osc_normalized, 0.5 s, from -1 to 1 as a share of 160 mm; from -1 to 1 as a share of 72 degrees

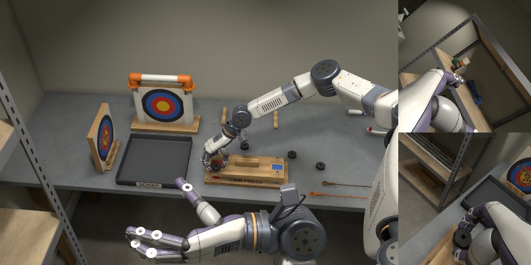R 639 -246 900, -9 16 -98, 87 49 0, 34, tips 15 22 124, 24 70 125, 7 71 125, -11 43 56, -22 42 51. L 498 404 1553, 96 -26 9, -26 -97 0, 96, tips 15 12 123, 21 -106 124, 4 -106 125, -13 -107 122, -28 -104 102. Base. Camera 279 735 2091, 28 -66 -70, -93 -36 -4

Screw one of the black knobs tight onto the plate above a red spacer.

[0.073, 0.106, -0.002, -0.030, -0.014, 0.056, -0.01, -0.001, -0.026, 0.000, -0.003, 0.038, 0.001, -0.001, 0.034, 0.001, 0.002, -0.007, 0.048, 0.000, -0.008, 0.024, 0.000, 0.000, 0.000, 0.000, 0.000, 0.000, -1.00, 0.000, 0.000, 0.000, 0.000, 0.000, 0.000, 0.000, 0.000, 0.000, 0.000, 0.000, 0.000, 0.000, 0.000, 0.000, 0.000, 0.000, 0.000]
